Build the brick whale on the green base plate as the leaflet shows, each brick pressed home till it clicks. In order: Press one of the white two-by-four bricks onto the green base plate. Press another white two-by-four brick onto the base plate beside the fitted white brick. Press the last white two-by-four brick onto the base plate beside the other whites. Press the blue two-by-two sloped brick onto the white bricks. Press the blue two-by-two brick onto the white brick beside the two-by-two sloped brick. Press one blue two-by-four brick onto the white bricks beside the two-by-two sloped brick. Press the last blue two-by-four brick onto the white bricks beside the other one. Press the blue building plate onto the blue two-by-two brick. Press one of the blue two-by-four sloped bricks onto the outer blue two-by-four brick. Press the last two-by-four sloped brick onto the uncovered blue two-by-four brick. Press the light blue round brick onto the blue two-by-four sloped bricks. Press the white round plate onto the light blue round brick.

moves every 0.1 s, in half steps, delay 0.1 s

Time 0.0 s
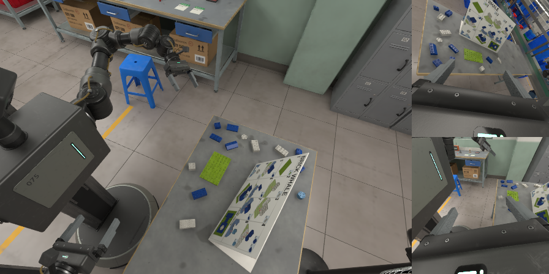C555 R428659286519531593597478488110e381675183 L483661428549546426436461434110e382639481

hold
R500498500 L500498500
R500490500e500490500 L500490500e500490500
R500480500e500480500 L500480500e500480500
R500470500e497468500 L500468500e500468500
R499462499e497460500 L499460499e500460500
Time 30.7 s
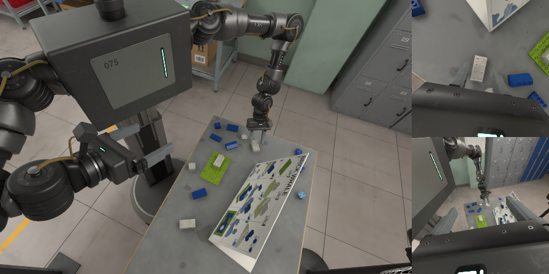C555 R473599318563531572578478441110e381615252 L570720396503590457400500493046e582606460

L503532497
L500528500
L499520501
L500512500
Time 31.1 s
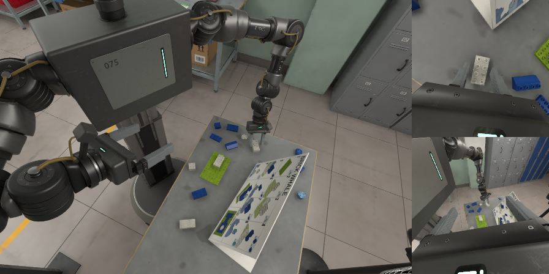C555 R473599318563531572578478441110e381615252 L570726395503590457400500493046e583610456

hold
L500502500
hold
L499500501500500500460
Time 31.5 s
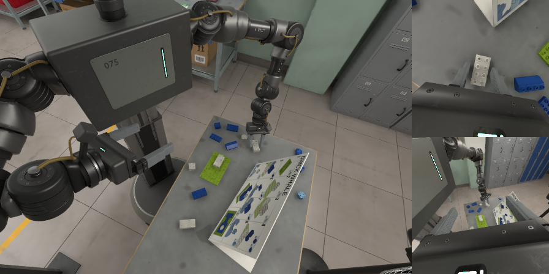C555 R473599318563531572578478441110e381615252 L570728395503590457400500493046e583611455

L499500501500500500460
L500500500500500500460
L500500500500500500469
hold
hold
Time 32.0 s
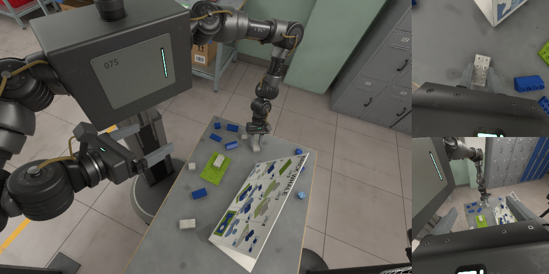C555 R473599318563531572578478441110e381615252 L570728395503590457400500493030e583611455

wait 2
L499492499
L499480499
L491464492500502500500
L481454485500504500500
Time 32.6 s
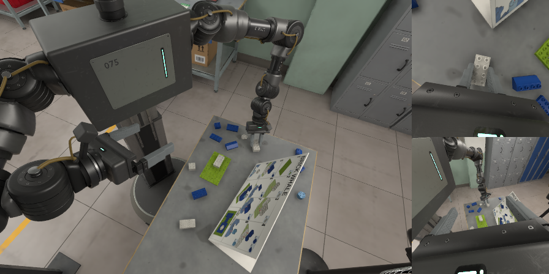C555 R473599318563531572578478441110e381615252 L570725395503590457400500493030e583610456

L461454468500510500500
L442462453500514500500
L424478438499520501500
L415490433500524500500e515530437
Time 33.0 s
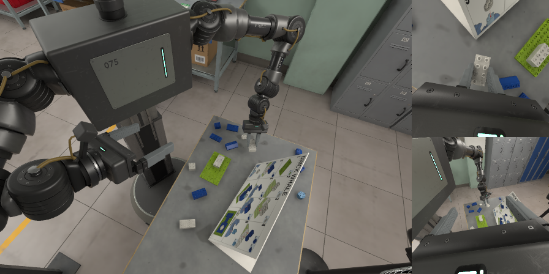C555 R473599318563531572578478441110e381615252 L561717388500590456400500500030e584607457

L411498429500530500500e516536419
L408500429500532500500e513538411
L408500429499532501500
L408500431500532500500
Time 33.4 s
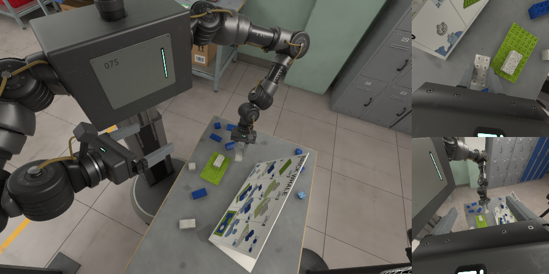C555 R473599318563531572578478441110e381615252 L543716374491590457402500521030e586614442

L408498431500530500500
L412500433500526500500
L422506440501522501500e486532396
L438516452501516501500e482528411
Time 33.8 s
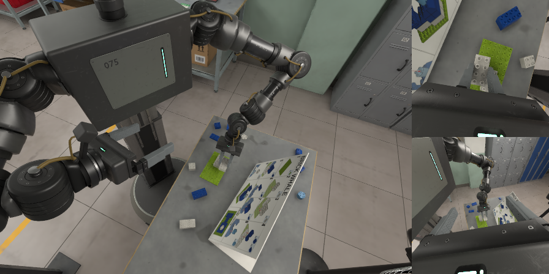C555 R473599318563531572578478441110e381615252 L525716360483590460408500540030e586622422

L458526468500510500500e482528441
L477534484
L491528495
L499518499
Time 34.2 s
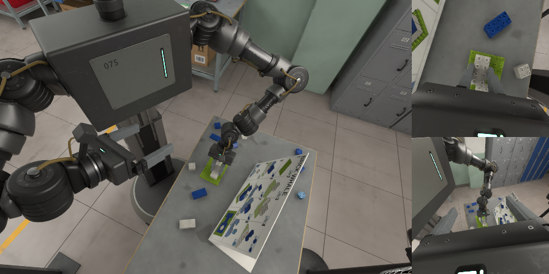C555 R473599318563531572578478441110e381615252 L517722354480590461411500546030e583628409

L501508501
L500502500500502500500
hold
L500500500
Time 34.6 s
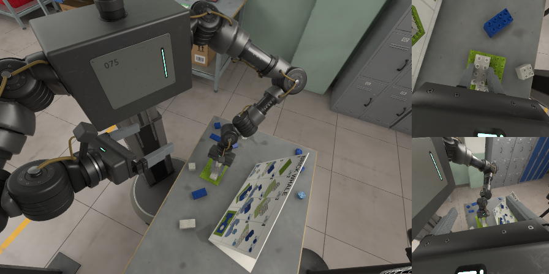C555 R473599318563531572578478441110e381615252 L517724354480590461411500546030e582630409

hold
L500502503
L503506506500498500500
L503510506
L503510503
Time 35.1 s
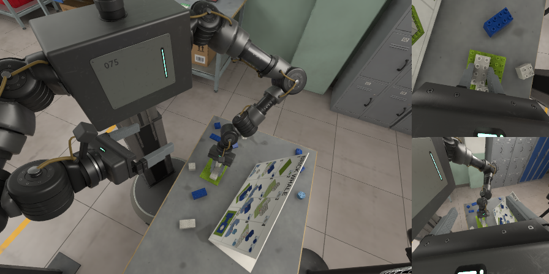C555 R473599318563531572578478441110e381615252 L517724354480590461411500546030e582630409

hold
hold
hold
L500510500
L499516499501500499500
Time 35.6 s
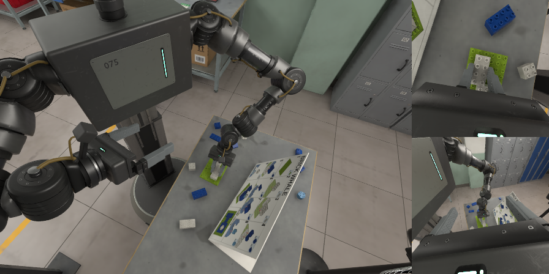C555 R473599318563531572578478441110e381615252 L518725354480590461411500546030e581631410

L499524499
L497532497504500498500
L497528497
hold
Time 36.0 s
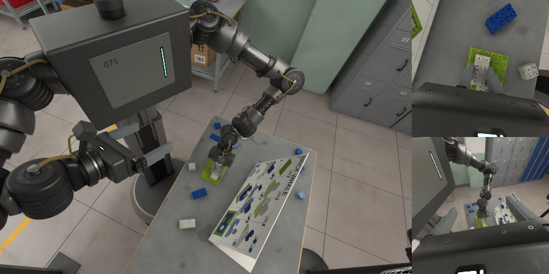C555 R473599319563531572578478442110e381615252 L518726354481590461411500545030e581631409

L499520499503500500500
L499510499501502501500
L500500500
L499494501
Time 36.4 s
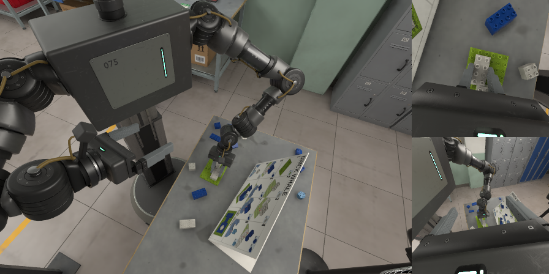C555 R473599318563531572578478441110e381615252 L518726354480590461411500546030e581631409

L499492501500500500500
hold
hold
hold
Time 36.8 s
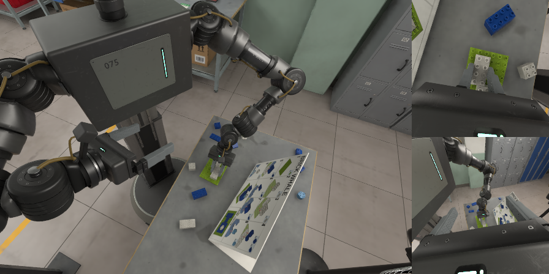C555 R473599318563531571578478441110e381615252 L517725354480590461411500546030e581631410

hold
L503504500
L501506501499500501510
L500506500
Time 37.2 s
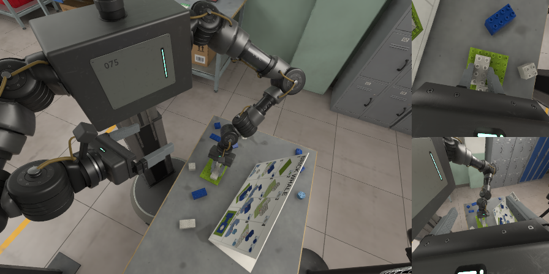C555 R473599318563531572578478441110e381615252 L518726354480590461411500546030e581631410

L499502501500500500500
hold
hold
hold
L500492500
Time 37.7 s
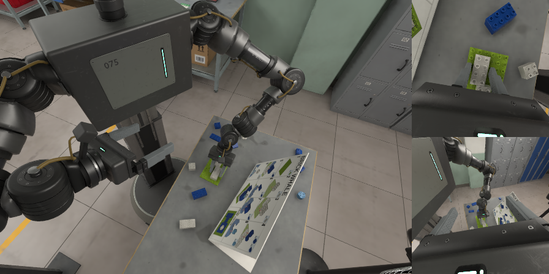C555 R473599318563531572578478441110e381615252 L518726355480590461411500546040e581631410

L500482497
L497468492500498500500
L495462482500496500538
L488466466501494499500e502482452
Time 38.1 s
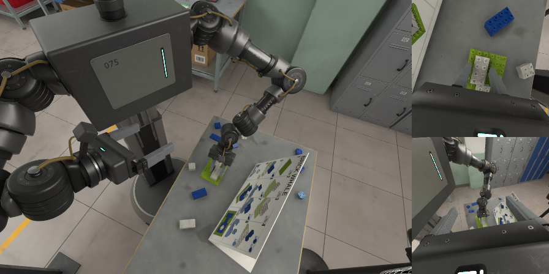C555 R473599318563531572578478441110e381615252 L517723354480590461411500545040e582630410

L483476448501490499500e493488429
L476488430503486500500
L471496417503482500500
L464498405503480500500
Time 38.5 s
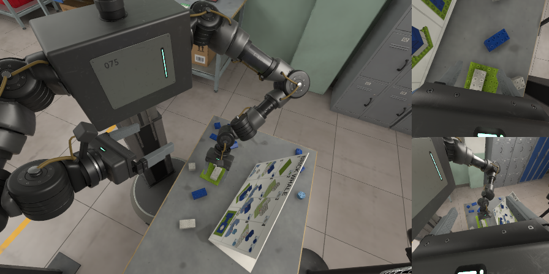C555 R473599318563531572578478441110e381615252 L514718344483590460408500539078e580627397

L458500402501478499500
L454500401503476497500
L454500409504476498500
L453498416503476500500
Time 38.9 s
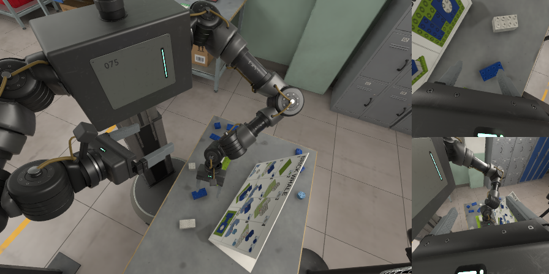C555 R473599318562531572578478441110e381615252 L506718325490591460403500525078e570630376

L453500428503476500500
L453500439503478500500
L455498449503478500500
L458500460501478499500
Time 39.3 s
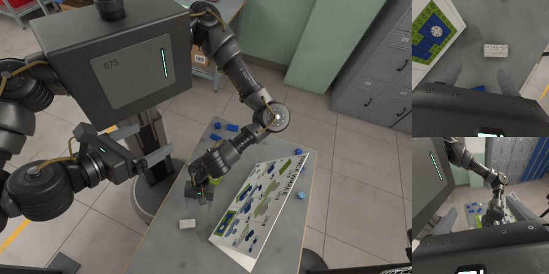C555 R473599318562531572578478441110e381615252 L497718309496592461400499509078e555632361

L462502470501480499500
L470508480501484499500
L477512486503488500500
L486514495501492501500
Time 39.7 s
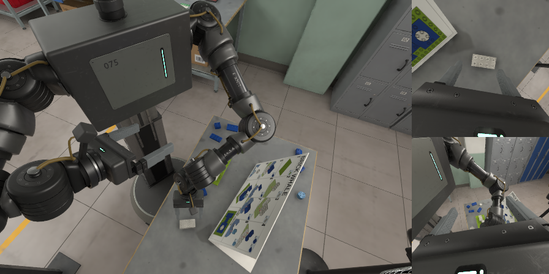C555 R473599318563531572578478441110e381615252 L489718302502592462400500495078e544635353

L491512497500494500500
hold
hold
L500500500
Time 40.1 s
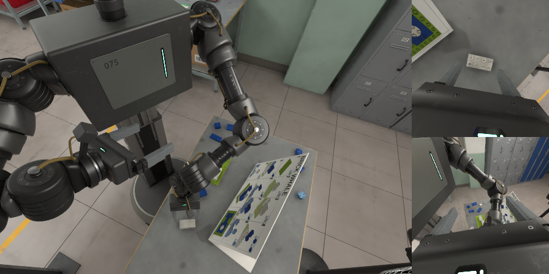C555 R473599318563531572578478441110e381615252 L487721301504593463400500490078e540637352

hold
hold
L503514500
L504526498
L504532498
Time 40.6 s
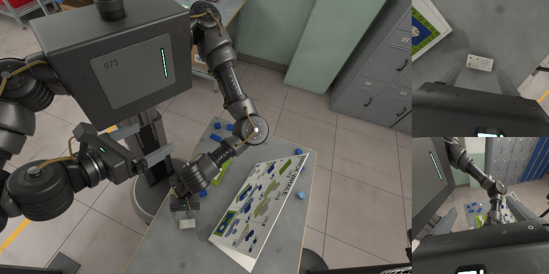C555 R473599318563531572578478441110e381615252 L487722301504593463400500490078e540637352

L501528499
L500520500
L500512500
hold
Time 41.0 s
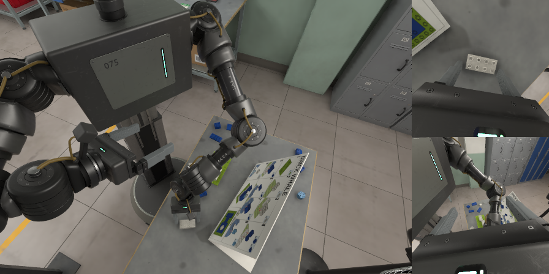C555 R473599318563531572578478441110e381615252 L488728301504593463400500490078e539640354

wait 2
L501500501500500500460
L501500501500500500460
L500500500500500500460
L500500500500500500460
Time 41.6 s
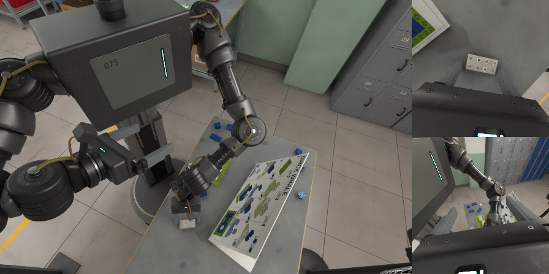C555 R473599318563531572578478441110e381615252 L488728301504593463400500490077e539640354

L500500500500500500460
L499500501500500500490
L499500501500500500490
L500500500500500500490
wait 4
L500492500
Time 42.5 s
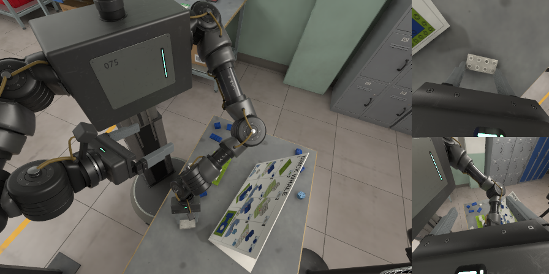C555 R473599318563531572578478441110e381615252 L488728301504593463400500490062e539640354

L500482503500498500500
L503466508500492500500e506486494
L508454518500484500500
L512456531500476500500
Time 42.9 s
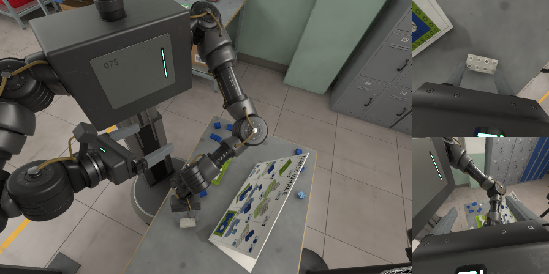C555 R473599318563531572578478441110e381615252 L488723302505593463401500487062e539639353

L515468542501472499500
L514480535501476499500
L509488525500484500500
L509496531500484500500e500498497
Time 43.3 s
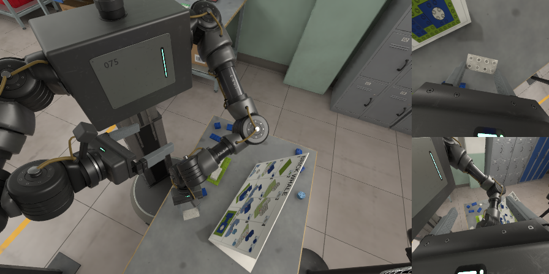C555 R473599318563531572578478441110e381615252 L491717309511593464404500470062e540639354

L514498544500482500500e501490493
L517498549500480500500e501486490
L518500550501480499500e501484487
L518500553501480499500e495482485
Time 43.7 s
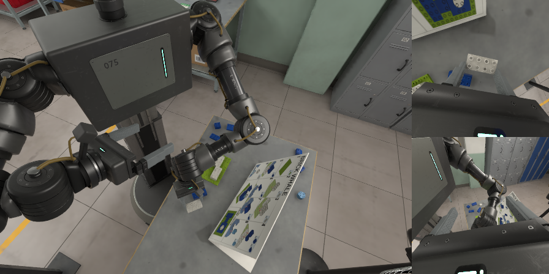C555 R473599318563531572578478441110e381615252 L493716317515593465409499459062e541638354

L517500555501478499500e494472475
L518500556500478500500e488460466
L518502556503478500500e484456462
L518500556503480500500e479460464
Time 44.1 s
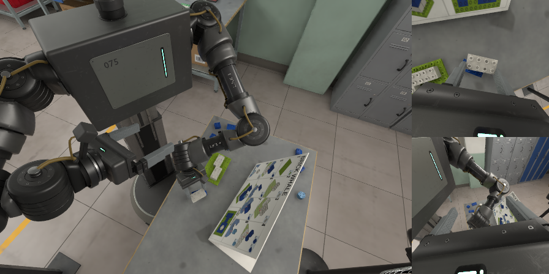C555 R473599318563531572578478441110e381615252 L497716328520592468416499446062e540633349

L520500555501480499500e474466467
L521500556500478500500e471470470
L518500556500478500500e468476472
L517500555501478499500e464482474
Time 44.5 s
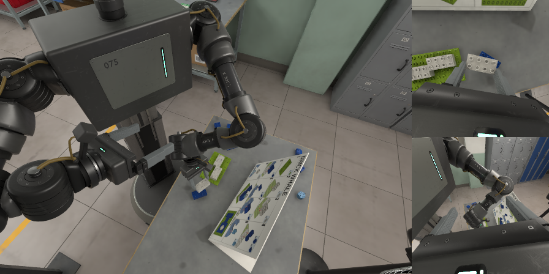C555 R473599318563531572578478441110e381615252 L501717339524593471425499434062e535625343

L515500551501480499500e466486478
L517500549501478499500e466488481
L517502549500478500500e467494485
L517508552500472500500e469502489
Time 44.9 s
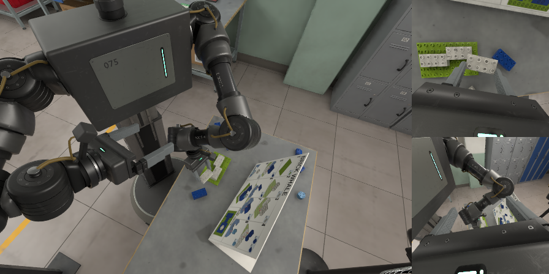C555 R473599318563531572578478442110e381615252 L504716350529593475435500424062e528622338

L518516553500466500500e474514498
L514526541500470500500e490524507
L508534524500480500500e502528513
L503530511
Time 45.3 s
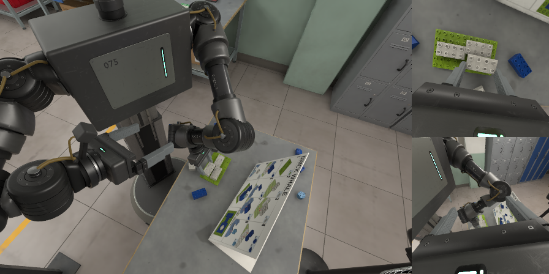C555 R473599318563531572578478441110e381615252 L507720359533593481452499412062e524625338

L500520503
hold
L500502500
hold
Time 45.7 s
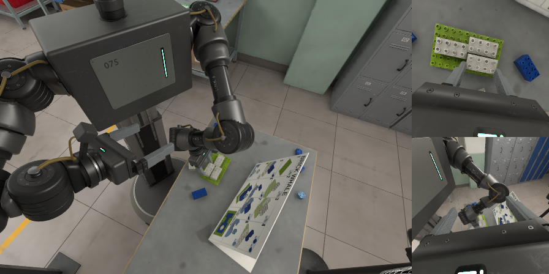C555 R473599318563531572578478441110e381615252 L507724360533593482454500411062e524628340

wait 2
L504502501503498500500
L509506503
L507508501
L503508503
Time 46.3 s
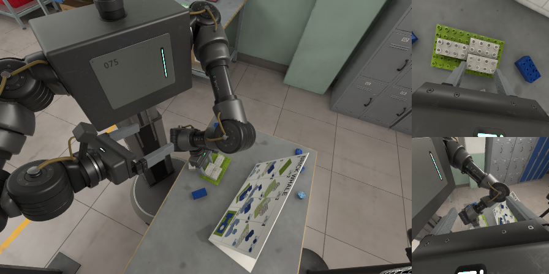C555 R473599318563531572578478441110e381615252 L508725360533593484454501411062e526628340

hold
hold
L500502500
hold
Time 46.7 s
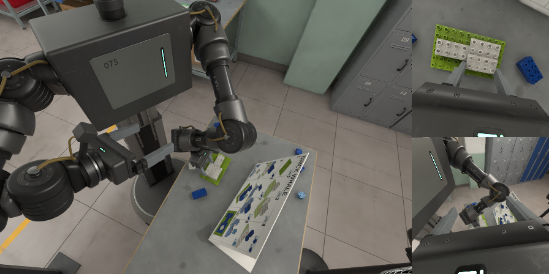C555 R473599318563531572578478441110e381615252 L509725360533593483454501411062e526629341

hold
L500504500
hold
L500502500
L500500500501500501510
hold
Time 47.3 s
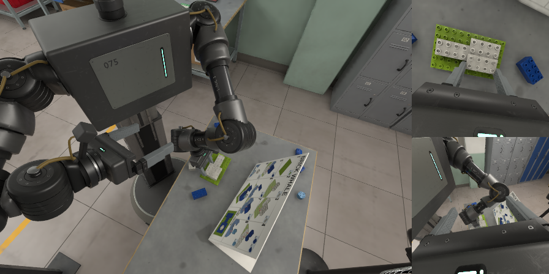C555 R473599318563531572578478441110e381615252 L509725360534593483454501411062e526629341

L500500500500500500500
hold
L500496500
L500478500
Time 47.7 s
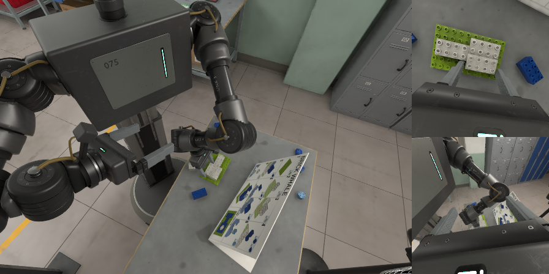C555 R473599318563531572578478441110e381615252 L509725360533593484454501411072e526629341

L503464500
L515470493
L527488487
L524498490
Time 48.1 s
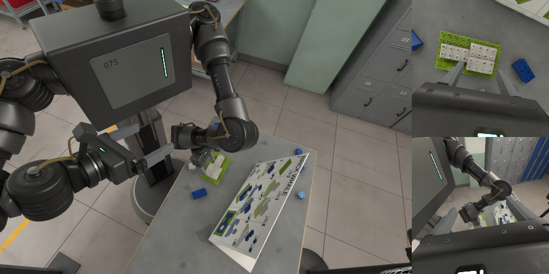C555 R473599318563531572578478441110e381615252 L510720359534593484454501411072e527625339

hold
hold
L499500499500500500466
hold
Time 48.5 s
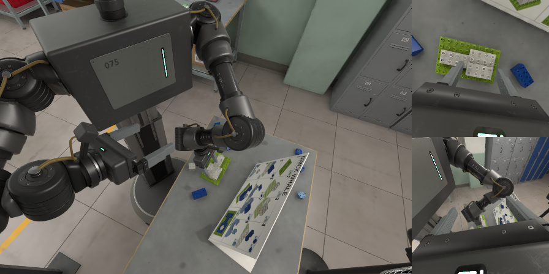C555 R473599318562531572578478441110e381615252 L513720358533593484454501411072e531623340

L500500500
hold
hold
hold
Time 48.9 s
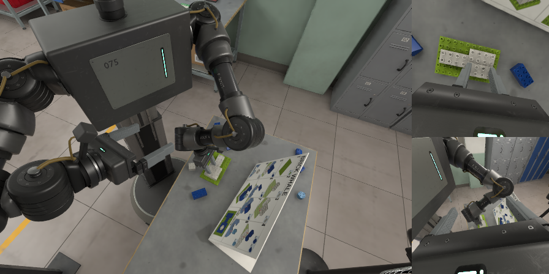C555 R473599318563531572578478441110e381615252 L513720358533593484454501411038e531623340

L500502500
L500508500
L501514501
L501518501
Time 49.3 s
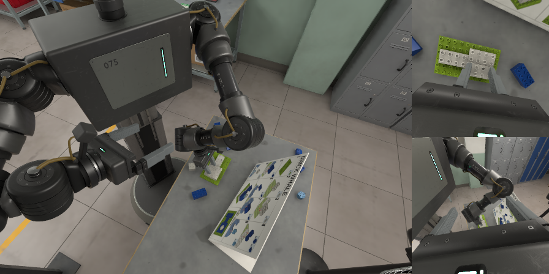C555 R473599318563531572578478441110e381615252 L512721358533593484454501411038e531624340

L500520500500500503500
L499526501
L499528501502500504500
L500528500
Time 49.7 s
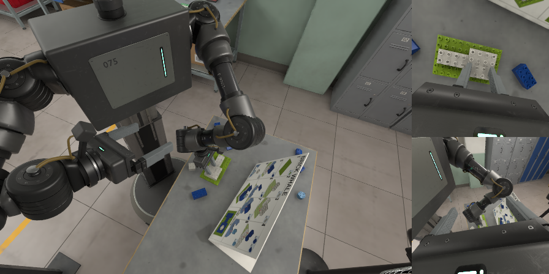C555 R473599319563531572578478442110e381615252 L513723358533593483454500411038e533625341

hold
L500518500
L499508501501500501500
L499494501
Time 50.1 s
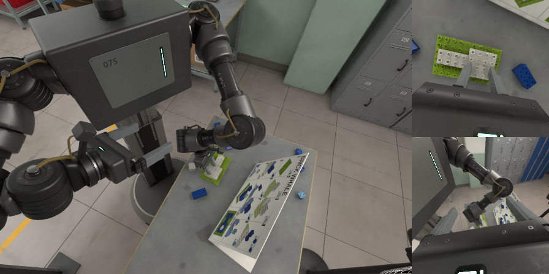C555 R473599319563531571578478441110e381615252 L513723358533593483454500411038e533625342

L500484500501500499534
L500482500
hold
hold
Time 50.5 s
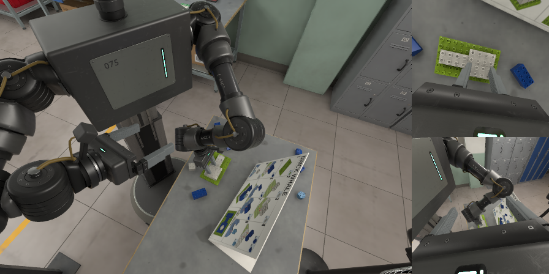C555 R473599318563531572578478441110e381615252 L513720358533593484454501411047e531624340

hold
hold
hold
hold
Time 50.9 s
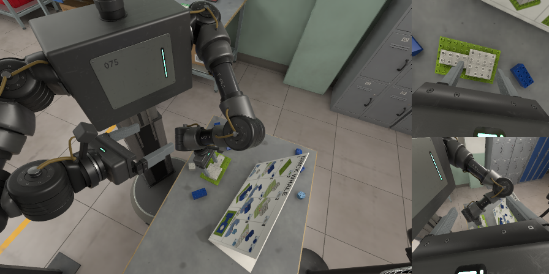C555 R473599318563531572578478441110e381615252 L513720358533593484454501411072e531624340

L499492501
L500482500
L506468500e497472486
L516458501500498500474e499452477
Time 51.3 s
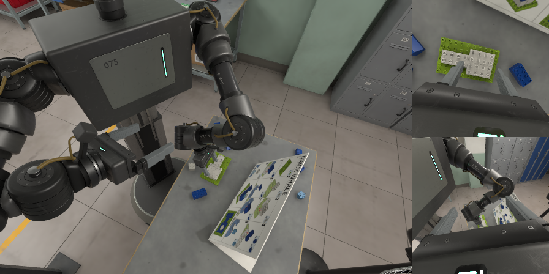C555 R473599318563531572578478441110e381615252 L513718358533593484454501411072e531623340

L530458501501496501500e522446488
L542466502501496501500e554454504
L561474506502492504500e586456526
L577478509502490504500
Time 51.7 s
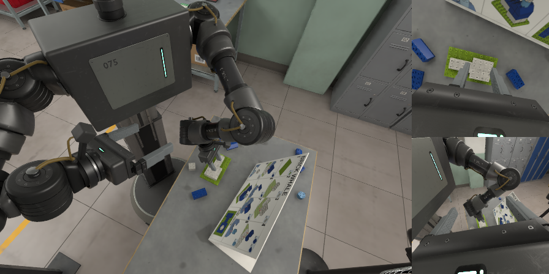C555 R473599318563531572578478441110e381615252 L519710358533593485457501410046e535613338

L594478515503486506500
L601476524502482507500e654454608
L606474534502480507500e662462643
L607476541502478507500e648474672
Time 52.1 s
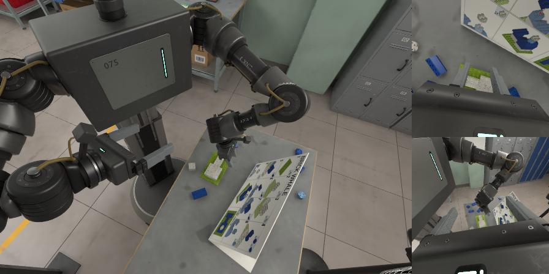C555 R473599318563531572578478441110e381615252 L538705362530595490467500406046e561604351

L604478547503476508500e628484694
L603480551500476508500e598484699
L603482557500478508500e570486699
L600484557502480507500e547484683
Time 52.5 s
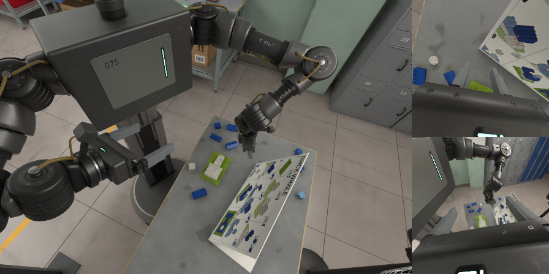C555 R473599318563531572578478441110e381615252 L559701371526596495482500402046e586599388

L602488558502480507500e524480661
L602494556500482506500e510476637
L605502553500488506500e500482619
L606508546500492506500e495486595
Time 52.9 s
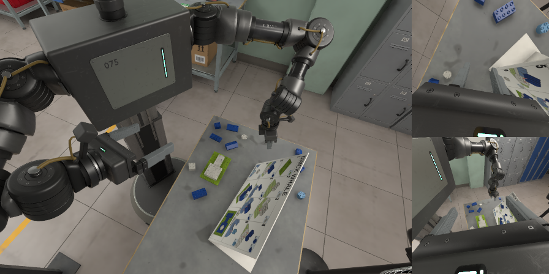C555 R473599318563531572578478441110e381615252 L580699383522598499495500400046e593595422

L607516538500498506500e495490572
L608520529499504504500
L608528517499512504500
L606538507500516503500
